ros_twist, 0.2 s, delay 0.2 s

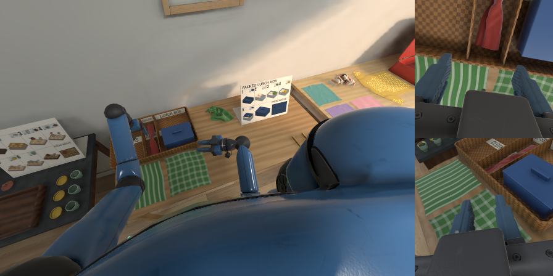R 434 -109 998, 44 81 -38, 88 -48 0, 31. L 628 199 995, 13 0 -99, -1 -100 0, 85. Base. Camera 94 -24 1656, 49 -18 -85, -35 -94 0

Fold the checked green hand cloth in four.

right_twist: {linear: {x: 0.028, y: -0.004, z: -0.043}, angular: {x: -0.36, y: 0.08, z: 0.12}}
right_gripper: {position: 0.031}
left_twist: {linear: {x: -0.038, y: -0.039, z: -0.043}, angular: {x: 0.03, y: 0.08, z: -0.47}}
left_gripper: {position: 0.082}
cmd_vel: {linear: {x: 0.000, y: 0.000}, angular: {z: 0.00}}
